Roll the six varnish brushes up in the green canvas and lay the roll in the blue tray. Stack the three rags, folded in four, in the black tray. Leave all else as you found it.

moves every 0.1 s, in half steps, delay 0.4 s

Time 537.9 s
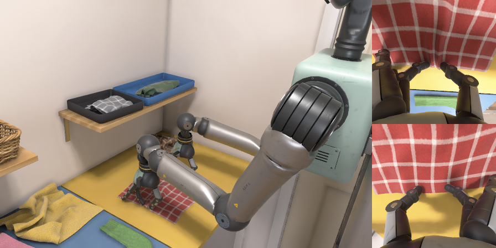C524 R513683534500600500414500552045t500467645i523603629m500530647r477602629e592633501 L481683481501600499586499448020t500522643i523409638m500484645r477411640e545636419

Rt500505500m500495500 Lt500486495i500506504m500516492r500502501
Rt500505500 Lt500486495i500507504r500503502
Rt500505500m500496500 Lm500517492r500506504
Rt500505500m500496500 Lt500486494m500518491
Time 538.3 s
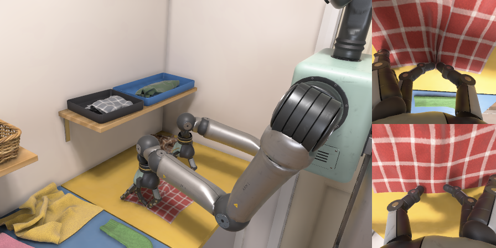C524 R513683534500600500414500552038t500471645i523603629m500526646r477602629e592633501 L481683481501600499586499448000t500513641i523410639m500495640r477408638e545636419

Rt500505500m500496501 Lt500485494i500503502m500519491r500504502
Rt500505500m500496501 Li500503502
Rt500505500m500496500 Li500503501r500501500
Rt500505500m500495500 Lt500484493i500501500m500520490r500503501
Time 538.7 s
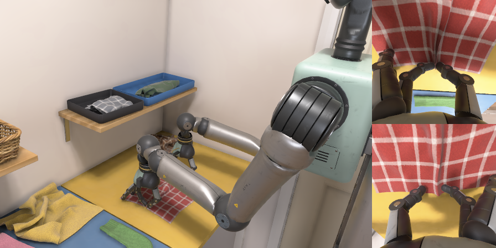C524 R513683534501600500414501552029t500475645i523603629m500522646r477602629e592633501 L482683481501600499586499448000t500512642i523417643m500495642r477413641e545636418

Rt500505500m500495500 Lm500520489r500504502
Rt500505500m500495500 Li500502500m500521489r500505502
Rt500505500m500495500 Lt500483492i500503501r500504502
Rt500505500m500495500 Lr500504501
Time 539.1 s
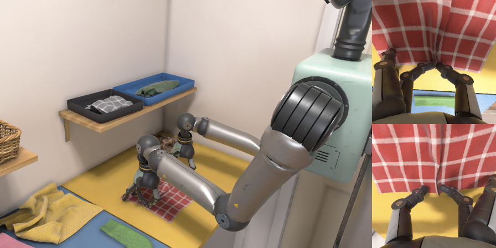C524 R513683534501600500414501552020t500480645i523603629m500518646r477602629e592633501 L481683481501600499586499448000t500512643i523420645m500495642r477416642e545636419

Rt500505500m500496500 Lr500502501
Rt500505500m500495500
Rt500505500m500495500
Rt500503500m500495500
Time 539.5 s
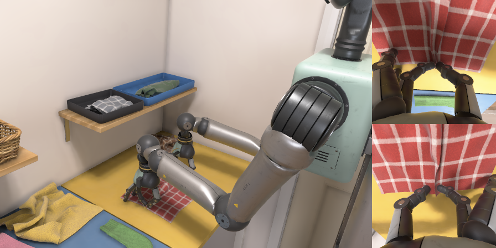C524 R513683534501600500414501552010t500485645i523603629m500512646r477602629e592633501 L481683481501600499586499448000t500512643i523422645m500495643r477421645e545636419

Rt500499500m500494500
Rt500503499m500495498
Rt500511495i500497503m500483492r500496503
Rt500519491i500494505m500473484r500494505
Rt500522489i500494505m500469481r500494505
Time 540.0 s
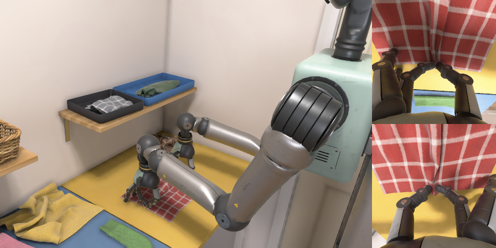C524 R513683534500600500414500552004t500487645i523603629m500509648r477602629e592633501 L481683481501600499586499448000t500512643i523423645m500495643r477422645e545636419

Ri500494505r500494505
Ri500494505r500494505
Ri500494505r500493505
Ri500494504r500493504
Ri500496503r500493504
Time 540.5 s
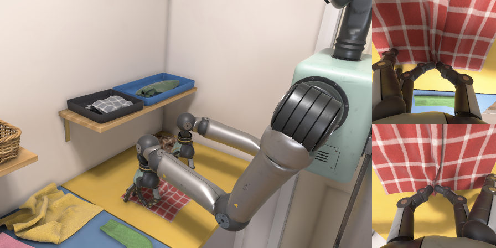C524 R512683534500600500414500552000t500491644i523597634m500507646r477597634e592633501 L481683481501600499586499448000t500512643i523423645m500495643r477422645e545636419

Ri500497502r500493504
Ri500496502r500493504
Ri500498501r500493504
Ri500498501r500493503
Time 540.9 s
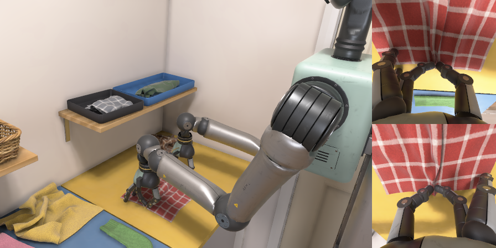C524 R512683534500600500414500552000t500491644i523590639m500508646r477589639e592633501 L481683481501600499586499448000t500512643i523423645m500495643r477422645e545636419

Ri500496502
hold
hold
Ri500497502
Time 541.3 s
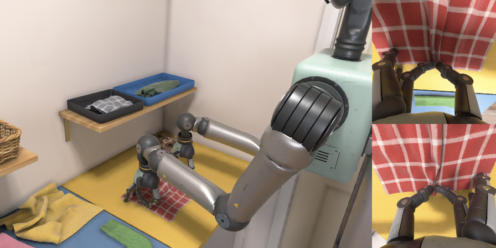C524 R512683534500600500414500552000t500491644i523587641m500508646r477581644e592633501 L481683481501600499586499448000t500512643i523423645m500495643r477422645e545636419

Ri500497501
hold
hold
Ri500497501 L501500498
R505498498e496488503 L501492498e497490501
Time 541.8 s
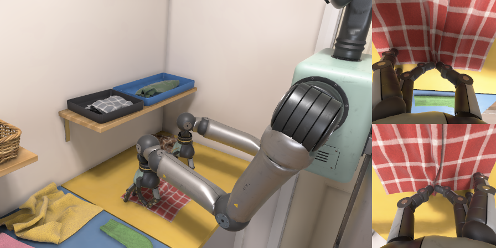C524 R512683534500600500414500552000t500491644i523581644m500508646r477577645e592633501 L481683481501600499586499448000t500512643i523423645m500495643r477422645e545636419

R505484498e496474503 L503480499e497476501
R504466497t500519490e498462504 L503464499e497462501
R504450497e497456501 L503450499e496456503
R504444497e494456499 L503444499e495456504
R501450498e495456502 L501450498e495456504
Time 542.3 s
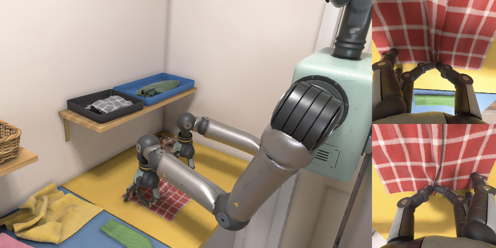C524 R513681534501600500414501552000t500491644i523578645m500507646r477577645e592631501 L481681481501600499586499448000t500512643i523423645m500495643r477422645e545634419

R500460500e497458505 L501460498e496458503
R502462501e497458505 L500462500e496458503
R503460499e498458504 L502460501e496458503
R503458499e498458504 L503458499e496458503
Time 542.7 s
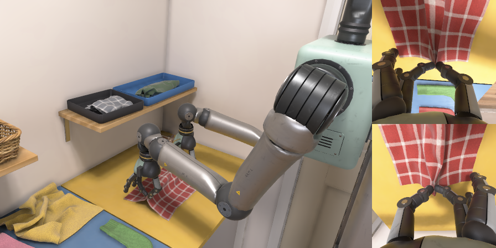C524 R513670533501600500414501552000t500491644i523578645m500507646r477577645e591622500 L482670481501600499586499448000t500512643i523423645m500495643r477422645e545625419

R503456499e498458504 L504456497e496458503
R501458498e497458505 L501458498e495458502
R501460498e497458505 L501460498e495458502
R502464501e499458506 L501464498e495458502
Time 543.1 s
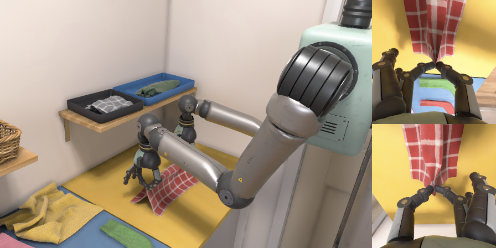C524 R513662534501600500414501552000t500491644i523578645m500507646r477577645e591613500 L481661481501600499586499448000t500512643i523423645m500495643r477422645e545616419

R503472499e502458510 L503472499e496458500
R503484499e501474507 L503484499e496474500
Re498492504
R501498498
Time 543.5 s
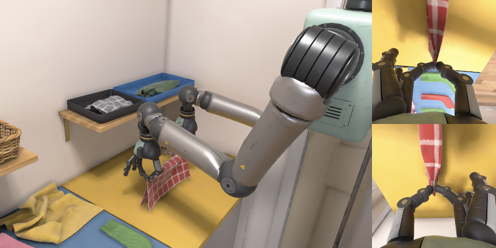C524 R513653534501600500414501552000t500491644i523578645m500507646r477577645e591604500 L481653481501600499586499448000t500512643i523423645m500495643r477422645e545607419

hold
hold
hold
hold
